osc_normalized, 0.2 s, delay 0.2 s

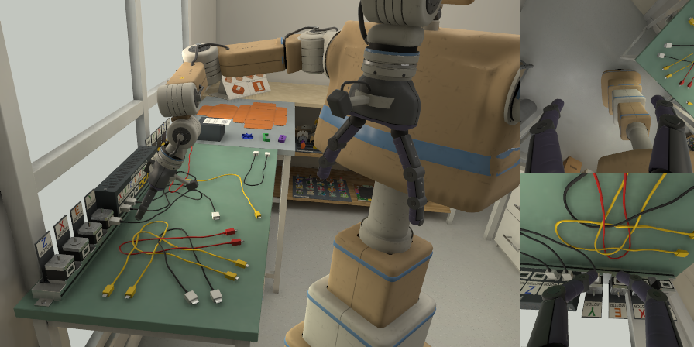R 476 -378 98, 37 -28 -89, 63 78 1, 26, tips 0 -22 146, 0 21 146. L 377 163 362, 0 0 -100, 0 -100 0, 126, tips 0 75 146, 0 -74 147. Base. Camera 773 419 583, -58 -70 -42, -78 62 5

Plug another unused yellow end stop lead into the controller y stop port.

[0.000, -0.006, -0.002, 0.000, 0.000, 0.000, 0.58, 0.000, 0.000, 0.000, 0.000, 0.000, 0.000, 0.001, -0.009, 0.001, 0.000, 0.000, 0.000, -1.00, 0.000, 0.000, 0.000, 0.000, 0.000, 0.000, -0.006, -0.120, 0.129]
